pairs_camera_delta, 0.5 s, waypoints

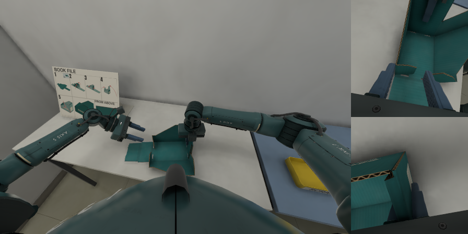R 68 124 576, 0 69 73, 100 -3 3, 9. L -163 84 561, 79 39 47, 5 73 -68, 49. Base. Head 0 46. Camera 578, 0 -70 -72

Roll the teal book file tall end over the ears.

R: rotation rx=+0.0 ry=-0.1 rz=+0.1 grip=-1 | L: position x=+7 y=+91 z=-62 rotation rx=+0.2 ry=+1.1 rz=-3.6 grip=-49
